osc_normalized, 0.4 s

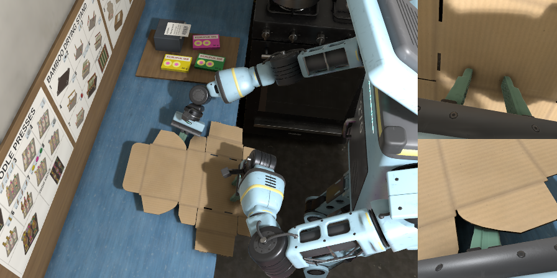R 622 -99 821, 31 69 -65, 94 -12 33, 0. L 400 31 808, 34 1 -94, 3 -100 0, 49. Base. Camera 372 657 2048, 10 -55 -83, -99 -16 -1

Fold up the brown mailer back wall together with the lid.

[0.001, 0.138, 0.001, 0.000, 0.000, 0.000, 1.00, 0.040, 0.002, 0.144, 0.005, -0.187, -0.002, -0.32, 0.000, 0.000, 0.000]
